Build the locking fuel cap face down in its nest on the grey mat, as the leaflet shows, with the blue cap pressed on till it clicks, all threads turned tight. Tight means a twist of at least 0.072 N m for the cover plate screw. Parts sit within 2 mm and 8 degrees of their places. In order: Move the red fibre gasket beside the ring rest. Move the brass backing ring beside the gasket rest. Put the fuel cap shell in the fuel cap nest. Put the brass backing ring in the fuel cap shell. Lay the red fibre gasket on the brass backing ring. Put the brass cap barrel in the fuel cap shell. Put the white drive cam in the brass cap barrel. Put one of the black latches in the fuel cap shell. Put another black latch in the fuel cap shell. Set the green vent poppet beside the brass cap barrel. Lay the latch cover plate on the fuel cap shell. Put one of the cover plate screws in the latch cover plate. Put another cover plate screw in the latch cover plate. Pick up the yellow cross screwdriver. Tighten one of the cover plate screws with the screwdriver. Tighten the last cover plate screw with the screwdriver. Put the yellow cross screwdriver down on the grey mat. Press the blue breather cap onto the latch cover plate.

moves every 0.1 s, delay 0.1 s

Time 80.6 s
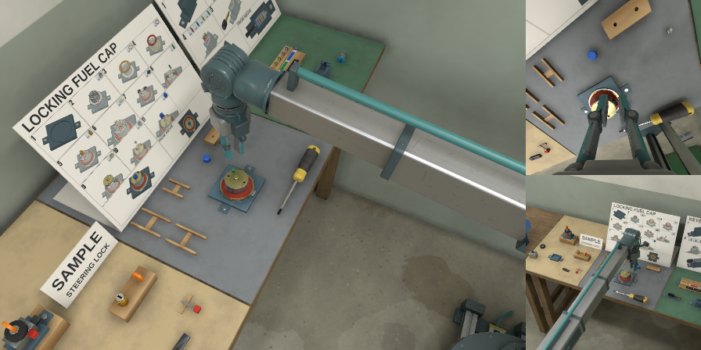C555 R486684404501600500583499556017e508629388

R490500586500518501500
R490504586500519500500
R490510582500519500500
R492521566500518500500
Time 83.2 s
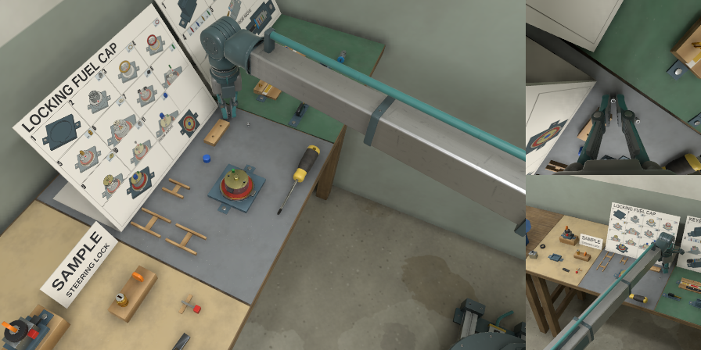C555 R481701445501600500598499521008e500643430

hold
hold
R500489500
R501477498500498500500
R503461488500493500500
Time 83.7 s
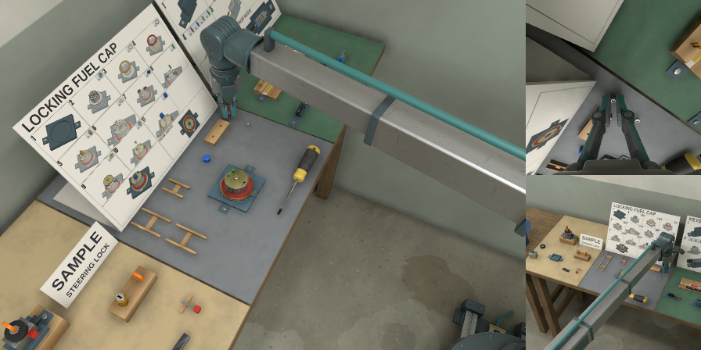C555 R480699445501600500598499521008e500643430

R506454474500488500500
R509460455500484500500
R512473439500483500500
R514486428500483500500
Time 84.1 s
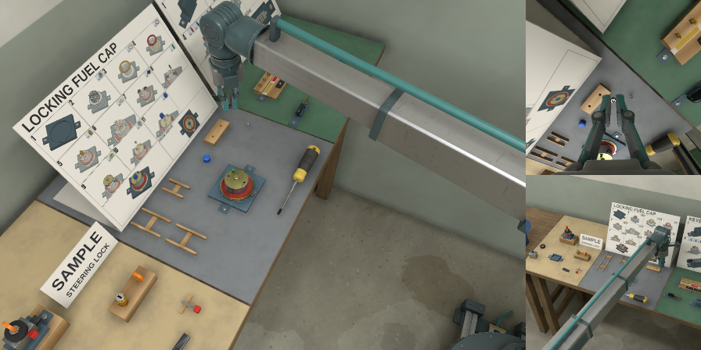C555 R482687437501600501595499532008e501632424

R515493424500484500500
R516496422500485500500
R516498422499485500500
R516498422499485500500
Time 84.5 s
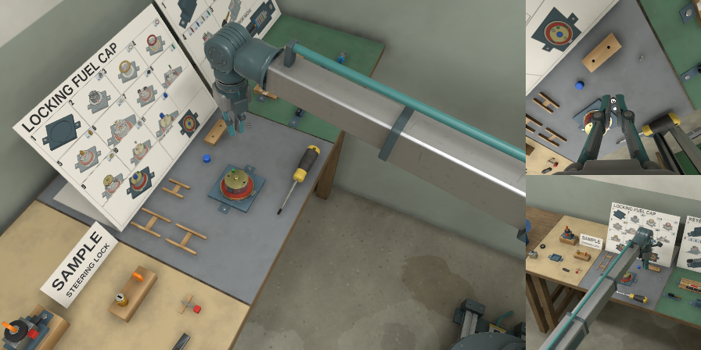C555 R487684414500600501588499548008e507629403

R516498425499485500500
R513501436500486500500
R510505450500489500500
R506509469500492500500
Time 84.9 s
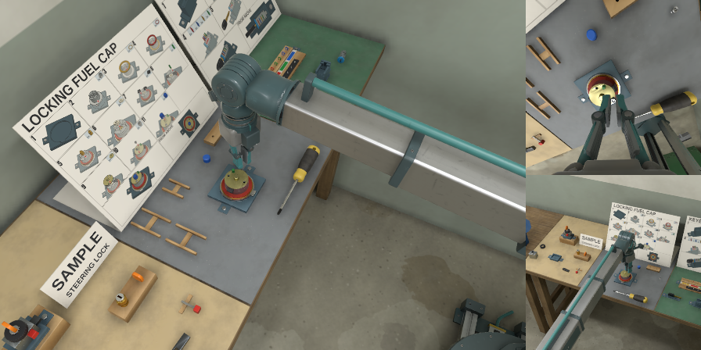C555 R492684391500600501579499561008e513628381

R503510483499495500500
R502509493
R501506498500498500500
hold
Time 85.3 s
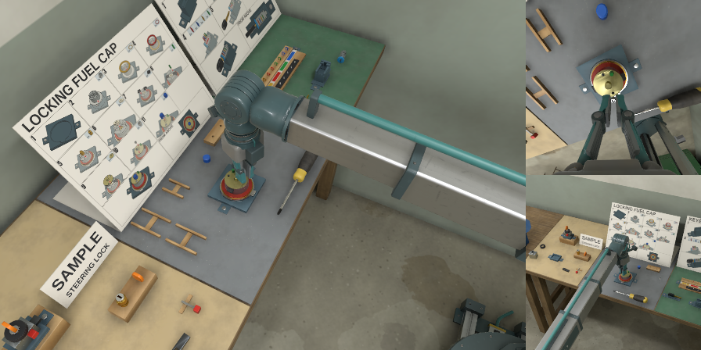C555 R493687385500600501575499566008e515631374

hold
R500501500
hold
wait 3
R500506500
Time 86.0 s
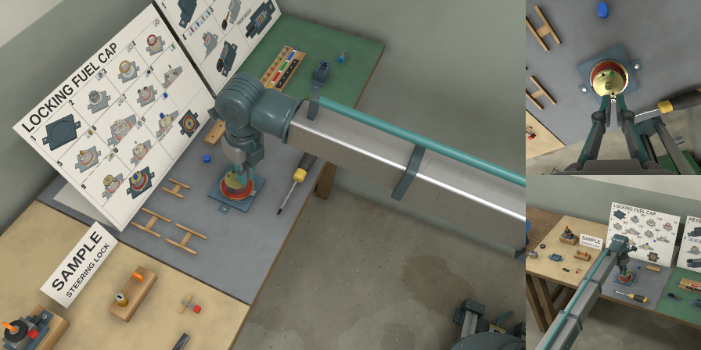C555 R493687385500600501575499566008e515632374

R500511500500500501500
R500513500
R500511500
hold
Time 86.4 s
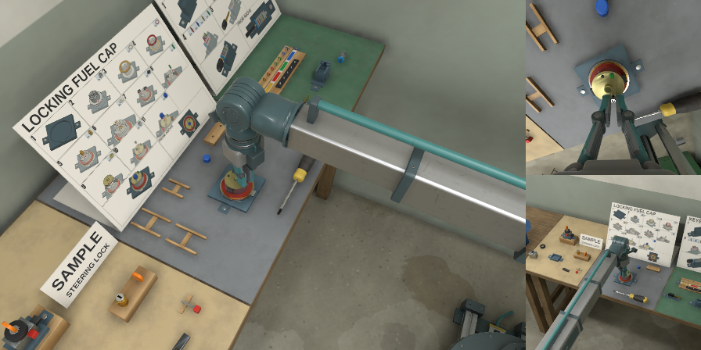C555 R493690385500600501575500566008e516634374

hold
hold
hold
hold
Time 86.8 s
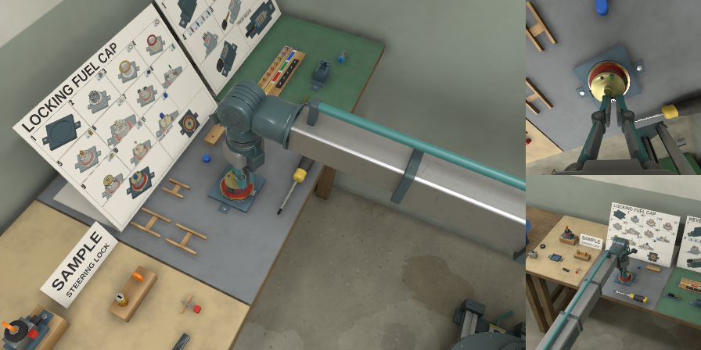C555 R493691385499600501575500566008e516635374

R500500500500500500510
R500500500500500500506
hold
hold
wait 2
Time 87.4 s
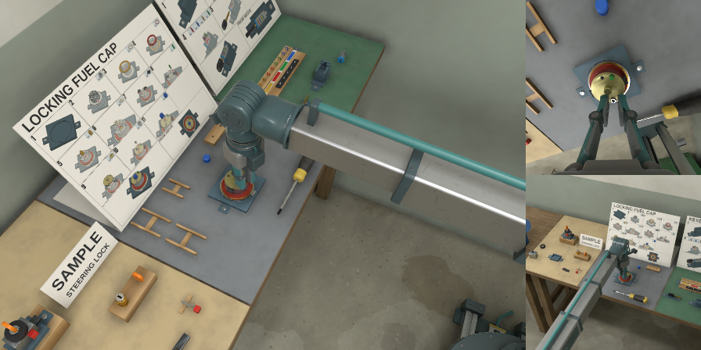C555 R493691385499600501575500566014e516635374

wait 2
R500488501500505500500
R500478505500514500500
R499476524500533500500
R498481547500551500504
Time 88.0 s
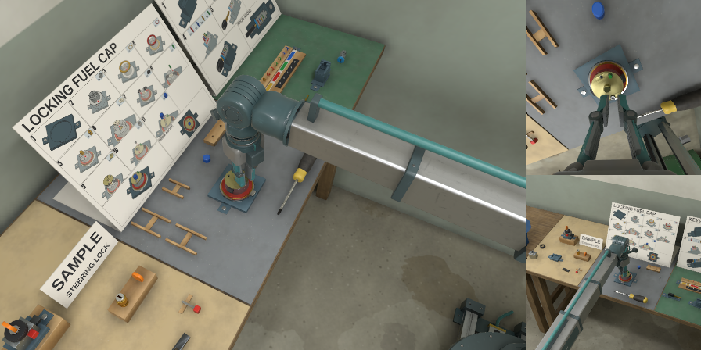C555 R493688386499600501580500561014e516633374

R498490567499566500500
R498496579499573500500
R498499584499576500500
R498501585500577500500
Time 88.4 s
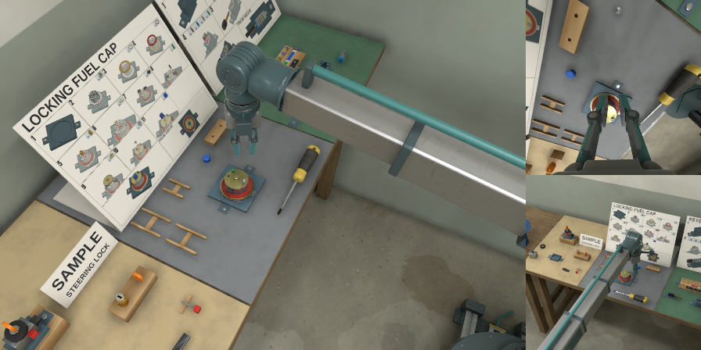C555 R492684406500600500600500497018e514629389

R497506580500578500500
R498512572500576500500
R499522554500569500500
R499530534500558500500
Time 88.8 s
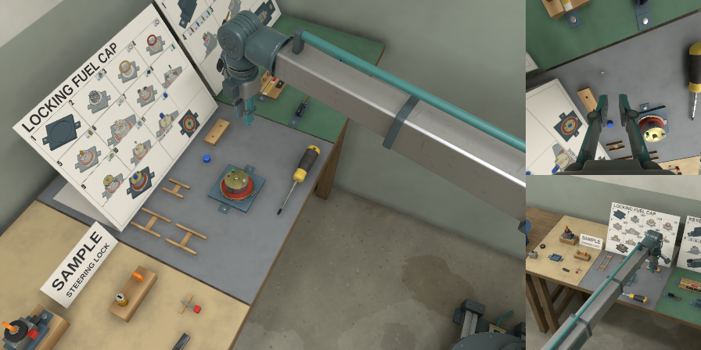C555 R491686430500600500566500425018e512630413

R500529517500542500500
R500523507501528500500
R500515503501516500500
R500509501501509500500
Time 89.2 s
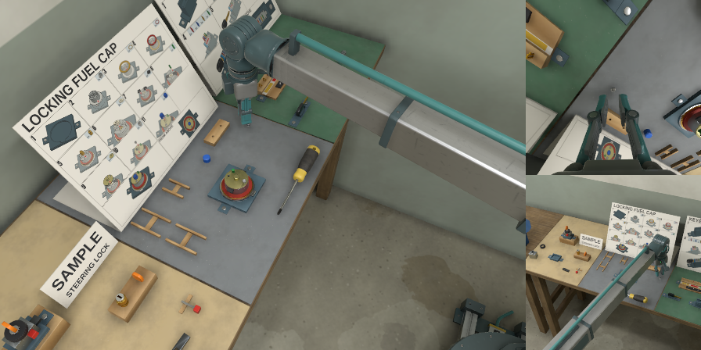C555 R491695436500600500526500403018e511637421

hold
R500502500500502500500
hold
hold
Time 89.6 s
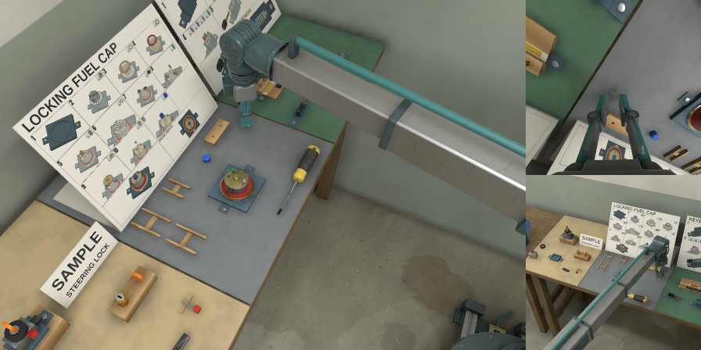C555 R491696437500600500520500402018e511639421

hold
R501508499501500501500
R501515499
R501515499
hold
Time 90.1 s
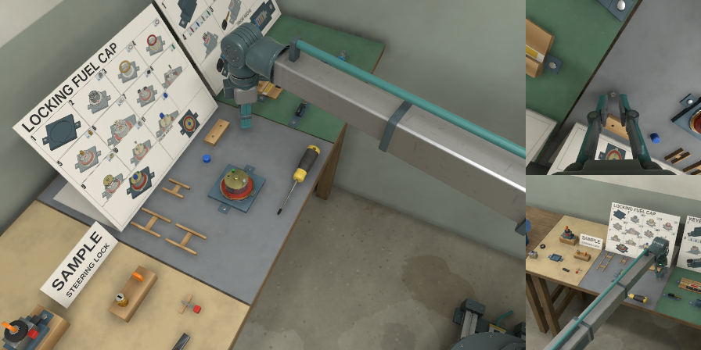C555 R491699436499600501520501402018e511641421

hold
hold
R500501500500500500482
hold
hold
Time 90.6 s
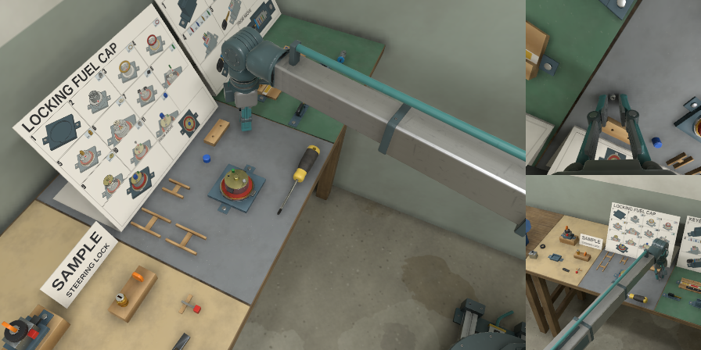C555 R492700436499600501520501402018e512643420

hold
hold
hold
hold
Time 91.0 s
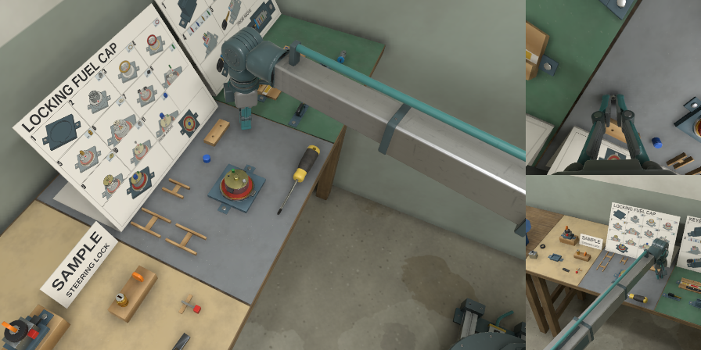C555 R492700436499600501520501402008e512643420

hold
R500489500
R499477498500499500500
R497462488500497500500
R495455474500496500500
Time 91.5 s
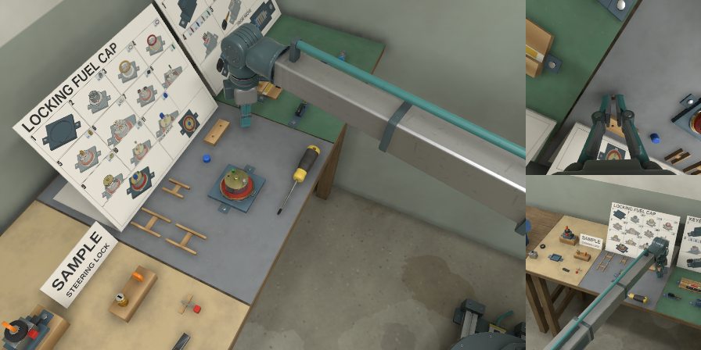C555 R491697436499600501521501402007e512641420

R491460455500495500500
R488472440500495500500
R485484430500495500500
R484492426500495500500
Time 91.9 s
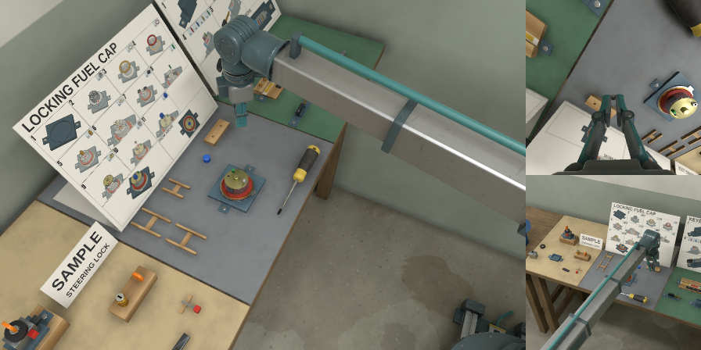C555 R489685423499600501526501403007e510630410

R484495425500496500500
R485497427500496500500
R487501438500496500500
R490506453
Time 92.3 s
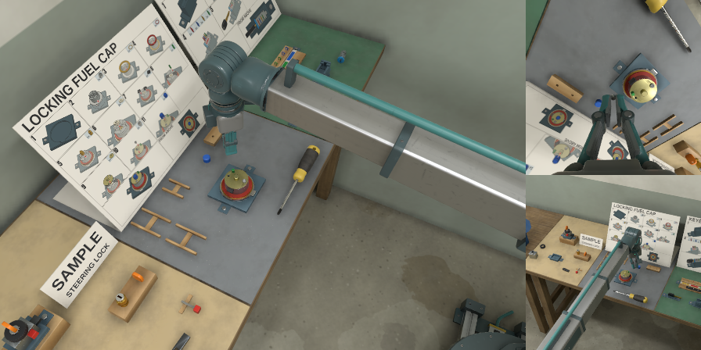C555 R484683400499600502530502405007e507628389

R494509471499498500500
R497510484
R499508493499499500500
R499506497
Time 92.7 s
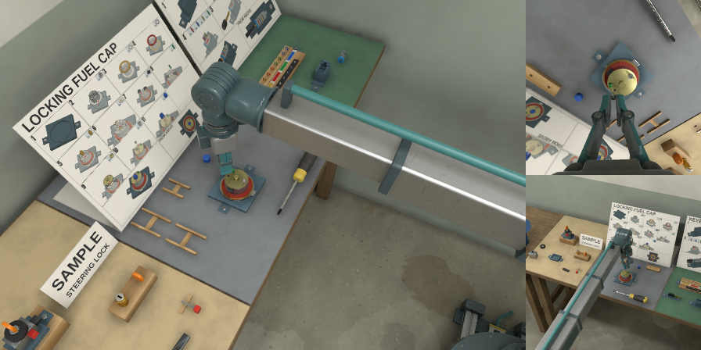C555 R482686390499600501532501405007e505630378

hold
hold
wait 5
R500506501
R500511501499500499500
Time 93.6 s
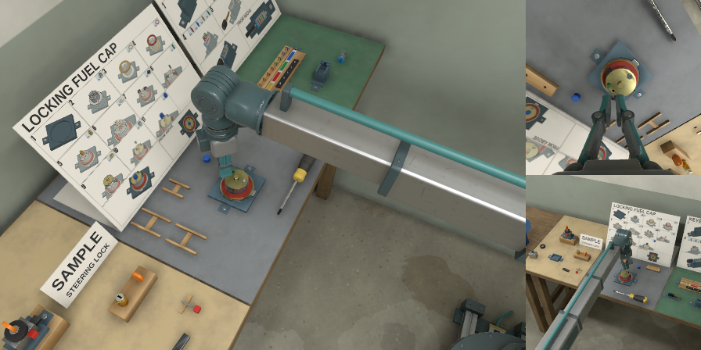C555 R482687389499600501533501406007e505631378

R500514501
R500511501
R500507500
hold
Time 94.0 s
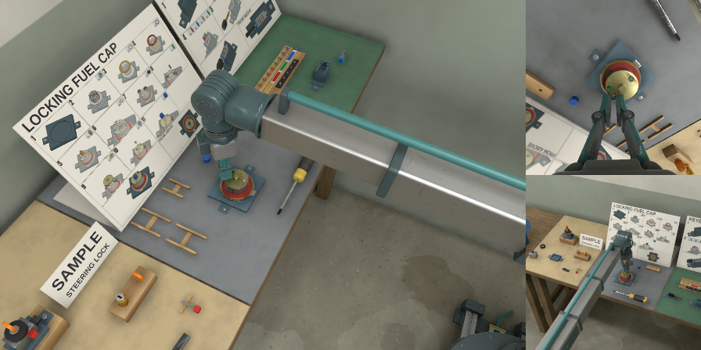C555 R482690390500600500533500406007e504634379

hold
hold
R500500500500500500510
R500500500500500500507
hold
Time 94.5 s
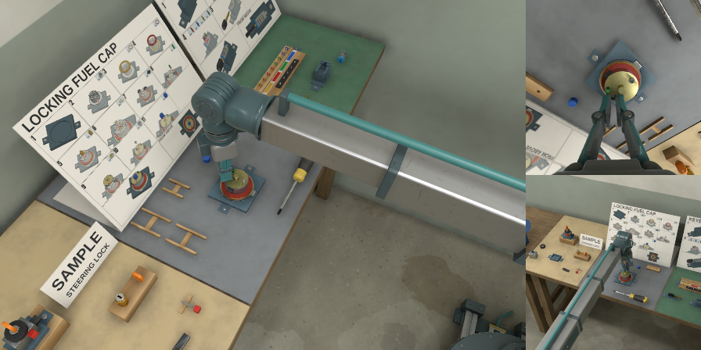C555 R482691390500600500533500406007e504635379

hold
hold
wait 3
R500492500501505499500
R501484501501513497500
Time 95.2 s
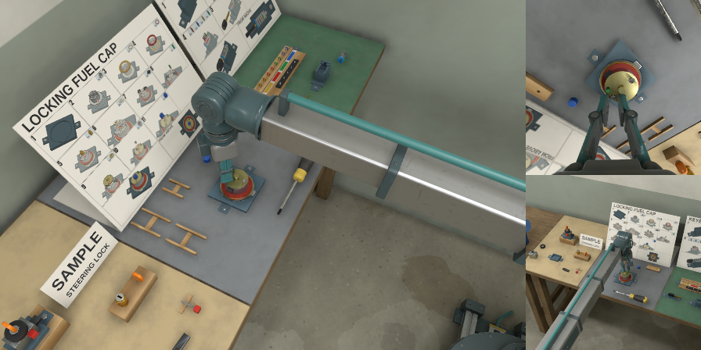C555 R482691390500600500533500406015e504635379

R504479502501531493500
R510480503500549489531
R517486505499563486500
R524492507496571484500
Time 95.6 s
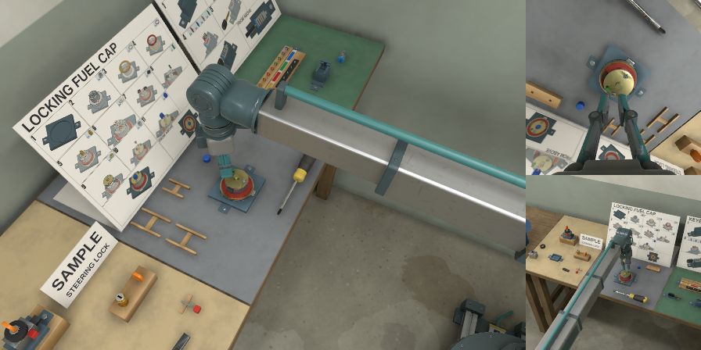C555 R483686390506600500508499400015e502631379

R529497508493574484500
R531499509490575485500
R531499509488575488500
R530499509485575490500
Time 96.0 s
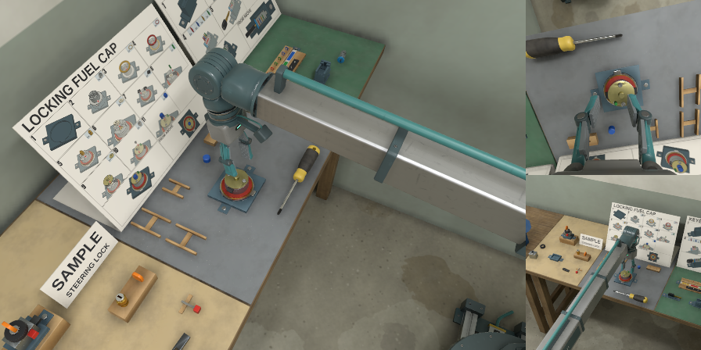C555 R491684392516597485436499423046e503630389

R530499509483575493500
R532499511480573496500
R542498515474566500500
R554498519467556505500
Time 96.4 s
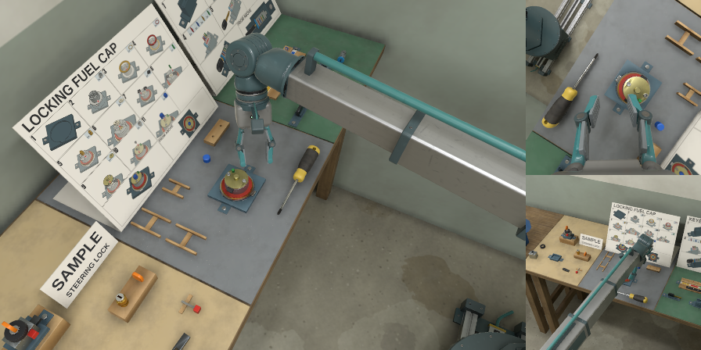C555 R500684395502592460400499493046e520633404

R565498522461539510500
R569500523459522514500
R559508520462510517500
R544517515466504517500
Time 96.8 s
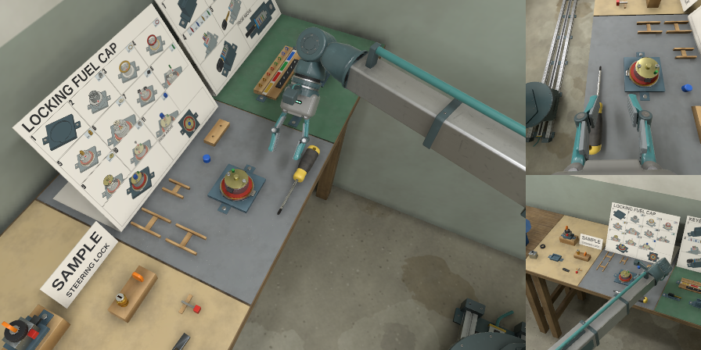C555 R518684401470570435409500542046e553643420

R525520509475501513500
R512518504483500509500
R504512501
R502507500495500502500
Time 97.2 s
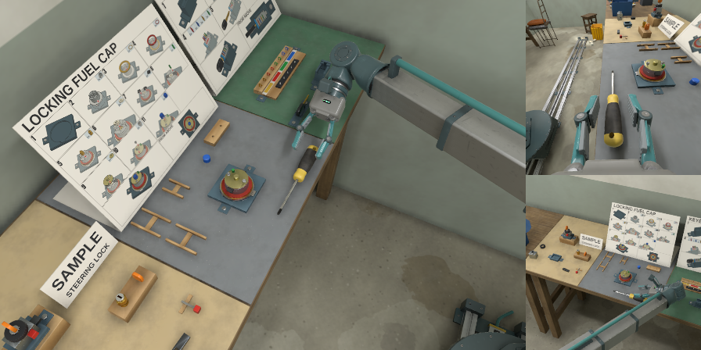C555 R529689405459542419411500545046e568662432

R501504500
hold
hold
hold
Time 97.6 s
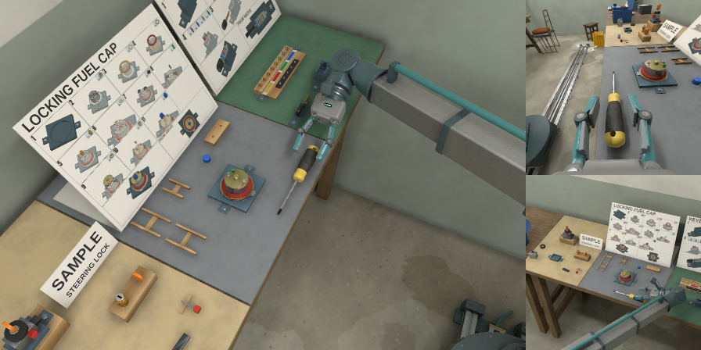C555 R530691405458537417411500545046e569666433

hold
R500510500
R500519500
R500528500
R500529500
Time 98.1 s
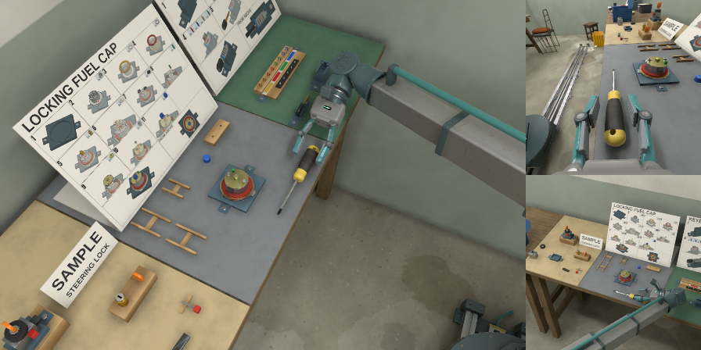C555 R530694405458537417411500545046e569668433

R500523500
hold
hold
hold
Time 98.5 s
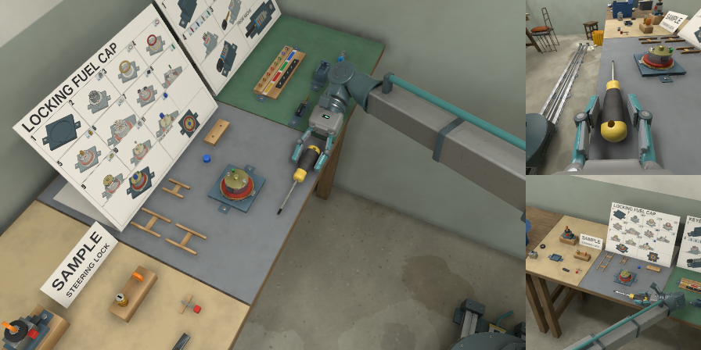C555 R530701405458537417411500545046e568674433

hold
R500500500500500500474
hold
hold
hold
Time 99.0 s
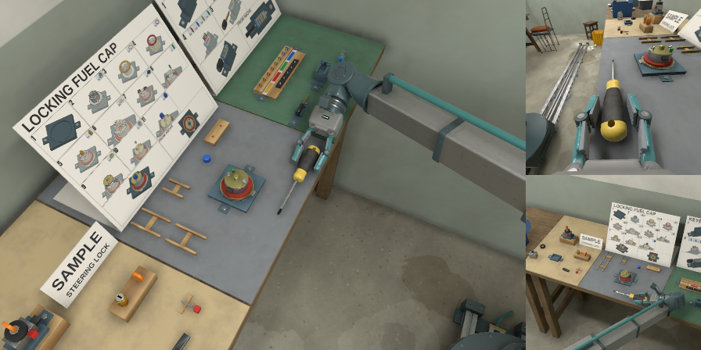C555 R530701405458537417411500545041e568675433

hold
hold
hold
hold
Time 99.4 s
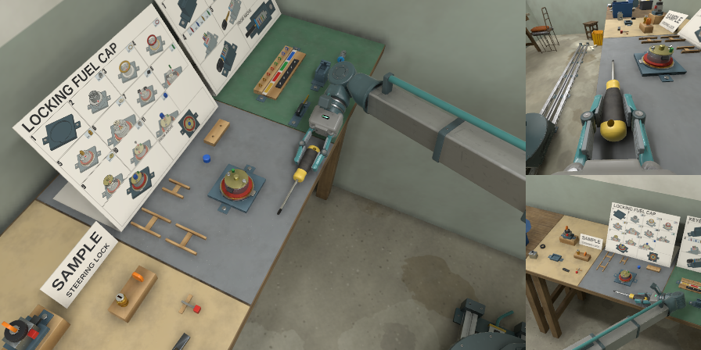C555 R530701405458537417411500545032e568675433

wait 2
R500498500
R500493500e500493500
R500485500e500485500
R500476500e500476500
R500468500e500469500
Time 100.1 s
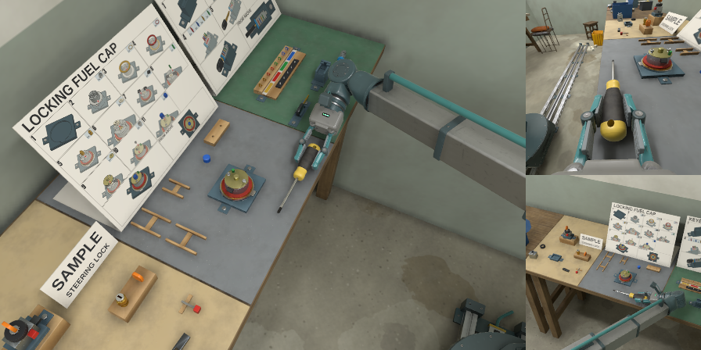C555 R530698405458538417411500545032e568673433

R500466500e500467500
R500467500e500468500
R500470500e500470500
R500471500e500471500
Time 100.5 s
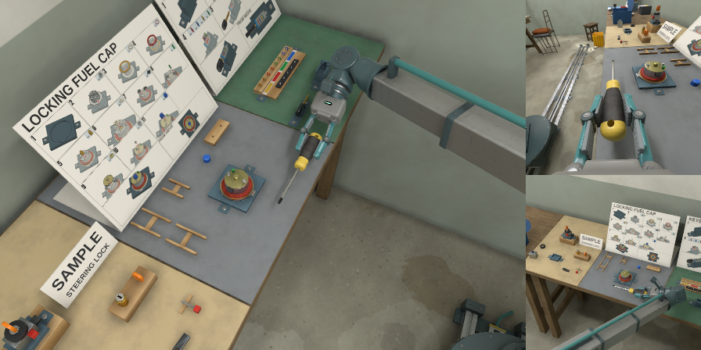C555 R530688405458538417411500545032e568663433

R500471500e500471500
R500469500e500469500
R500469500e500469500
R500472500e500471500
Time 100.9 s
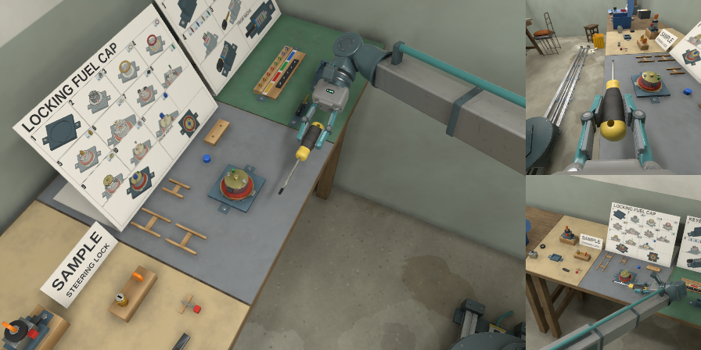C555 R530679405458538417411500545032e568654433

R500479500e500479500
R500487500
hold
hold
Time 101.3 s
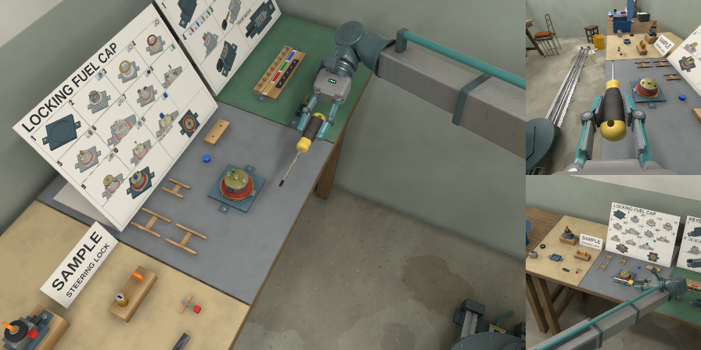C555 R530672405458538417411500545032e568647433

hold
hold
hold
R496489501510500496500
R490477499521500490500
